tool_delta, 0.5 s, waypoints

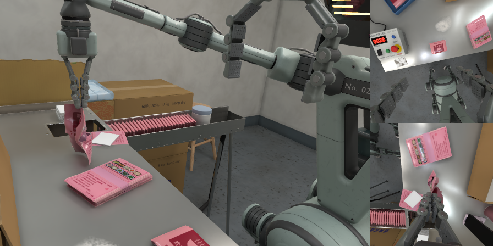R -237 217 699, 3 100 0, -91 3 -40, 2. L 110 76 366, 0 100 0, -56 0 83, 116. Camera 1121, 3 34 94, 100 -9 0

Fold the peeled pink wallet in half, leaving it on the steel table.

R499421472503499499499 L500500500
